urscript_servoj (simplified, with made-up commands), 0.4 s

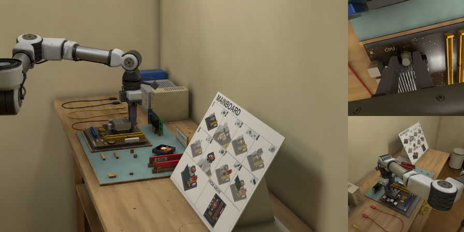R joints -77 103 94 105 78 83 -26, 689 206 60, 0 0 -100, 0 -100 0, 22. Torso joints 562. Camera 227 -1751 728, 29 91 -31, 95 -30 0
servoj([-1.3436, 1.7978, 1.6436, 1.8255, 1.3672, 1.4465, -0.4618])
rq_move(204)
set_torso([0.562])

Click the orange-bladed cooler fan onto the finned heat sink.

servoj([-1.2973, 1.8313, 1.5915, 1.8359, 1.3245, 1.4842, -0.4060])
rq_move(100)
